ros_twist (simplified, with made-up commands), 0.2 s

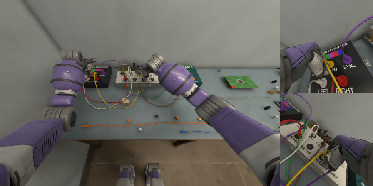R 603 -30 871, 5 1 -100, 98 20 5, 6, tips 17 31 107, 18 60 109, 6 44 64, -10 42 57. L 657 337 872, 5 2 -100, -96 -28 -5, 4, tips 17 -31 108, 18 -57 108, 7 -44 66, -10 -41 59. Base. Head 0 55. Camera 150 0 1325, 57 0 -82, 0 -100 0

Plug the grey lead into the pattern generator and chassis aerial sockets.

right_twist: {linear: {x: 0.017, y: -0.087, z: 0.088}, angular: {x: 0.00, y: 0.00, z: 0.00}}
right_gripper: {position: 0.008}
right_thumb: {thumb_x: 0.000, thumb_y: 0.000, thumb_z: 0.000}
right_index: {index_x: 0.000, index_y: 0.004, index_z: -0.005}
right_middle: {middle_x: 0.000, middle_y: -0.005, middle_z: 0.023}
right_ring: {ring_x: 0.000, ring_y: -0.008, ring_z: 0.023}
left_twist: {linear: {x: -0.011, y: 0.039, z: 0.025}, angular: {x: 0.00, y: 0.00, z: 0.00}}
left_gripper: {position: 0.008}
left_thumb: {thumb_x: 0.000, thumb_y: -0.004, thumb_z: -0.005}
left_index: {index_x: -0.001, index_y: -0.012, index_z: 0.000}
left_middle: {middle_x: 0.000, middle_y: 0.000, middle_z: 0.014}
left_ring: {ring_x: 0.000, ring_y: 0.005, ring_z: 0.021}
cmd_vel: {linear: {x: 0.000, y: 0.000}, angular: {z: 0.00}}
head: {pan: 0.00, tilt: 0.00}
